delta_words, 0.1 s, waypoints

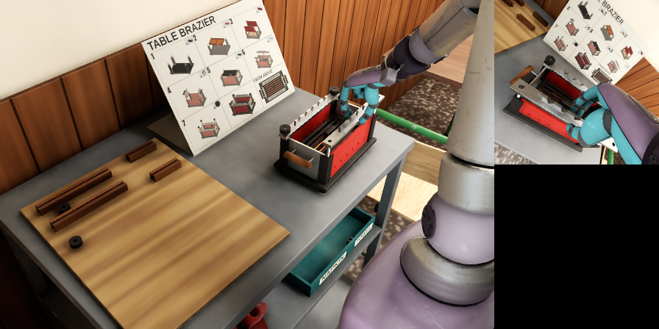R 244 586 850, 0 100 0, -77 0 64, 17, tips 15 30 124, 23 62 125, 7 62 125, -10 42 56, -22 41 51. Base. Camera 738, 0 65 76, 100 0 0

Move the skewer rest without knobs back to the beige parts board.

R up 1 tipaway 0 close 14t501516495i499491498m500492497r500500500l501499501 B500500500
